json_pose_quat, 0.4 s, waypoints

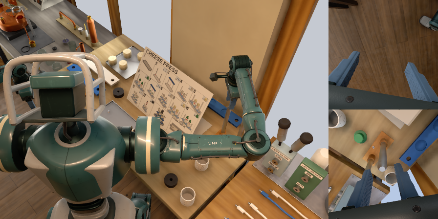R 343 -524 259, -1 0 -100, 100 9 -1, 37. L 422 338 153, -1 0 -100, -95 -31 1, 76. Base. Camera -454 -267 1213, 62 1 -78, 2 -100 0
{"right": {"position": [0.343, -0.524, 0.259], "rotation": [0.003, -0.674, -0.739, 0.005], "gripper": 0.037}, "left": {"position": [0.422, 0.338, 0.153], "rotation": [0.002, 0.808, -0.589, -0.003], "gripper": 0.076}, "base": [0.000, 0.000, 0.000]}

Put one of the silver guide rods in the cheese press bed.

{"right": {"position": [0.343, -0.524, 0.200]}, "left": {"rotation": [0.002, 0.809, -0.588, -0.003]}}
